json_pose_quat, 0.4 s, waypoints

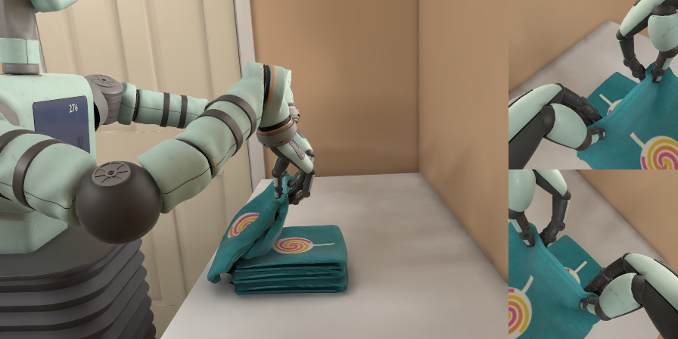R 514 -45 171, -40 19 -90, 91 15 -38, 2, tips 12 32 104, 17 46 104, 4 48 105. L 519 57 173, -41 -24 -88, -90 26 35, 2, tips 11 -34 103, 18 -48 104, 4 -50 105. Base. Camera 548 -752 391, -11 97 -23, 99 9 -9
{"right": {"position": [0.514, -0.045, 0.171], "rotation": [0.218, -0.649, -0.725, 0.066], "gripper": 0.002, "thumb": [0.012, 0.032, 0.104], "index": [0.017, 0.046, 0.104], "middle": [0.004, 0.048, 0.105]}, "left": {"position": [0.519, 0.057, 0.173], "rotation": [0.244, 0.608, -0.755, -0.035], "gripper": 0.002, "thumb": [0.011, -0.034, 0.103], "index": [0.018, -0.048, 0.104], "middle": [0.004, -0.050, 0.105]}, "base": [0.000, 0.000, 0.000]}

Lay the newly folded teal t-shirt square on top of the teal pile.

{"right": {"position": [0.552, -0.048, 0.136], "rotation": [0.255, -0.644, -0.715, 0.094], "gripper": 0.000, "thumb": [0.017, 0.063, 0.088], "index": [0.017, 0.028, 0.095], "middle": [0.004, 0.037, 0.100]}, "left": {"position": [0.556, 0.053, 0.137], "rotation": [0.278, 0.605, -0.743, -0.067], "gripper": 0.000, "thumb": [0.016, -0.062, 0.088], "index": [0.017, -0.030, 0.095], "middle": [0.004, -0.040, 0.100]}}
